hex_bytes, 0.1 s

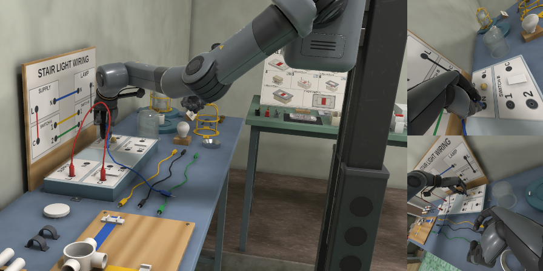R 8 364 1493, 19 39 -90, -89 46 2, 12, tips 18 27 108, 26 66 110, 6 44 75, -13 40 66. L -270 435 1348, -5 100 -6, 34 -4 -94, 1, tips 17 -37 124, 24 -56 125, 6 -53 125, -14 -43 57. Base. Camera 1366, 2 30 95, 100 -6 0

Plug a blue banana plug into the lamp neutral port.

800800800800800800DEC800800800800800800800800800800800800800800800800800800FFF800800800800800800800800800800800800800800800
